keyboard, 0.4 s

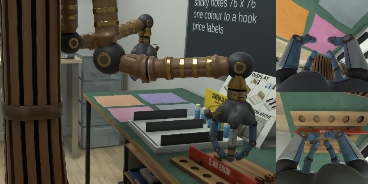R 313 450 1129, 0 100 1, 26 -1 97, 25, tips 0 -22 179, 22 0 179, 0 22 179, -22 0 178. L 40 370 1924, 0 100 0, 100 0 9, 60, tips 0 40 179, 40 0 179, 0 -40 179, -40 0 179. Base. Camera 548, 1 23 97, 100 -4 0

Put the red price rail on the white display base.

R> d2 f10 s5
